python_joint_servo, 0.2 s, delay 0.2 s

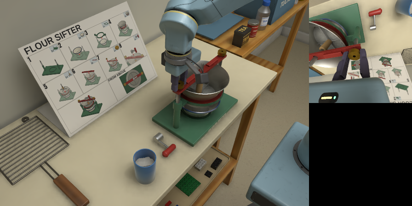R joints -13 19 19 108 -25 64 19, 456 212 1013, 1 0 -100, 1 100 0, 26. Torso joints 478. Camera 101 701 1509, 49 -55 -68, -75 -66 0
arm.servo_j([-0.235, 0.331, 0.326, 1.877, -0.434, 1.110, 0.329])
arm.gripper.move(0.026)
torso.move(0.478)

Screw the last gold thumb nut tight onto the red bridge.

arm.servo_j([-0.364, 0.337, 0.137, 1.853, -0.351, 1.113, 1.110])
arm.gripper.move(0.000)
